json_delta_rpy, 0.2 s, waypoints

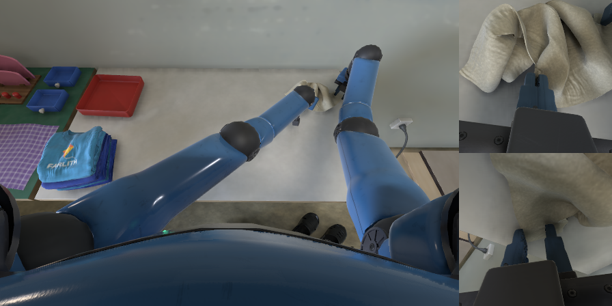R 720 -493 17, 24 -18 -96, 67 75 3, 25. L 675 -323 20, 60 -39 -70, -55 -83 0, 3. Base. Camera 92 2 634, 47 0 -88, 1 -100 0

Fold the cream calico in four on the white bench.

{"right": {"position": {"x": 2.1, "y": 1.9, "z": -9.4}, "rotation": {"roll": 0.2, "pitch": -0.1, "yaw": 0.0}, "grip": 0.16}, "left": {"position": {"x": -1.0, "y": 0.7, "z": -2.3}, "rotation": {"roll": 0.1, "pitch": 0.2, "yaw": 0.0}, "grip": 0.06}, "base": {"forward": 0.0, "left": 0.2, "turn_left": 0.0}}
